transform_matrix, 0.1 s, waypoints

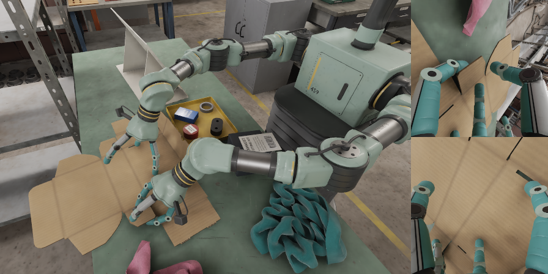R 759 -125 894, 44 4 -90, -90 -7 -44, 142, tips 0 -81 147, 70 41 146, -70 40 147. L 797 63 892, 71 -11 -69, 67 38 64, 40, tips 0 28 146, 25 -13 147, -24 -14 147. Base. Camera 809 388 1460, -36 -61 -71, -87 49 3
right matrix: 0.077 -0.896 0.437 0.759 -0.997 -0.068 0.037 -0.125 -0.003 -0.439 -0.899 0.894; gripper: 0.142; thumb: 0.000 -0.081 0.147; index: 0.070 0.041 0.146; middle: -0.070 0.040 0.147
left matrix: -0.194 0.672 0.715 0.797 0.918 0.381 -0.109 0.063 -0.345 0.635 -0.691 0.892; gripper: 0.040; thumb: 0.000 0.028 0.146; index: 0.025 -0.013 0.147; middle: -0.024 -0.014 0.147
base: 0.000 0.000 0.000

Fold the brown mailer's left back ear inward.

right matrix: 0.062 -0.889 0.454 0.761 -0.998 -0.053 0.032 -0.125 -0.005 -0.455 -0.890 0.875; gripper: 0.141; index: 0.070 0.050 0.145; middle: -0.071 0.043 0.145
left matrix: -0.195 0.672 0.714 0.801 0.911 0.393 -0.121 0.029 -0.362 0.627 -0.689 0.931; gripper: 0.039; thumb: 0.000 0.027 0.147; index: 0.025 -0.014 0.147
